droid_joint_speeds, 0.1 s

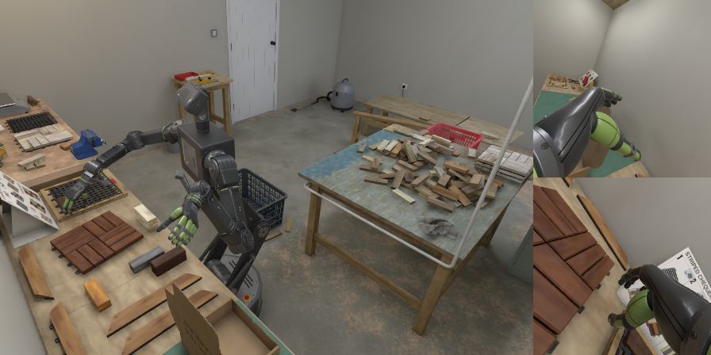R joints 58 53 -67 90 50 -43 12, 606 -271 100, 24 -11 -96, 87 47 16, 60, tips 16 9 124, 24 84 126, 6 85 125, -10 40 66, -21 39 59. L joints 9 42 33 143 0 -91 89, 392 501 413, 92 20 -35, 8 -94 -34, 96, tips 15 12 123, 21 -106 124, 4 -106 125, -13 -107 122, -28 -104 102. Torso joints 461. Base. Camera 589 1326 1126, -48 -69 -54, -83 56 1

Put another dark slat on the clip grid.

[-0.02, -0.18, -0.10, 0.46, -0.04, -0.12, -0.21, 0.38, 0.000, 0.000, 0.000, 0.000, 0.000, 0.000, 0.000, 0.000, 0.000, 0.000, 0.000, 0.000, 0.000, 0.000, 0.000, 0.00, 0.00, -0.01, 0.00, 0.00, 0.00, 0.00, 0.00, 0.000, 0.000, 0.000, 0.000, 0.000, 0.000, 0.000, 0.000, 0.000, 0.000, 0.000, 0.000, 0.000, 0.000, 0.000, 0.000, 0.000, 0.000, 0.00]
